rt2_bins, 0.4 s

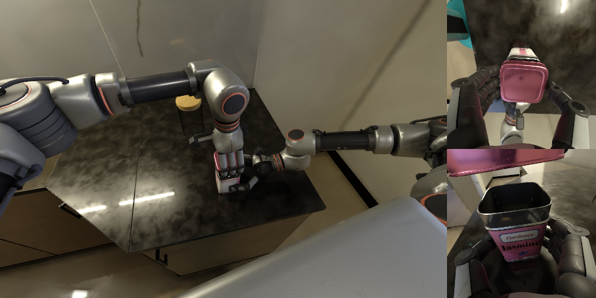R 433 -170 48, 21 93 -31, 97 -22 0, 68, tips 0 -47 145, 23 38 146, 0 39 146, -23 39 146. L 428 -152 158, 3 -4 -100, 99 -12 4, 76, tips 0 49 145, 23 -43 147, 0 -44 147, -23 -43 147. Base. Head -20 50. Camera 123 -26 600, 60 -22 -77, -35 -94 0

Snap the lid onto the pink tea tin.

0 128 128 128 128 128 128 146 128 128 128 128 128 128 128 128 128 128 128 128 128 130 109 126 127 128 132 128 128 128 128 128 128 128 128 128 128 128 128 128 128 128 128 128
